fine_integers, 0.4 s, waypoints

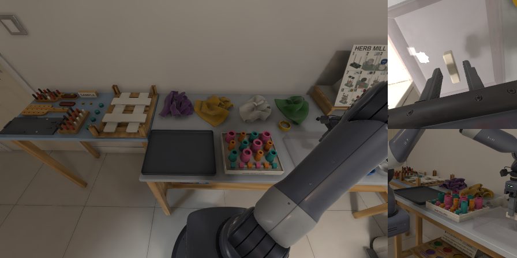R 412 -426 891, 0 0 -100, 100 2 0, 40. Base. Head 0 50. Camera 18 152 1473, 64 0 -77, 0 -100 0
41237,-42620,89070,-21995,-22401,-38,3992,0,0,0,-7,8765

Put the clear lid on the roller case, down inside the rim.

41239,-42567,87785,-21988,-22395,-38,692,-3,-18,3,-5,8767
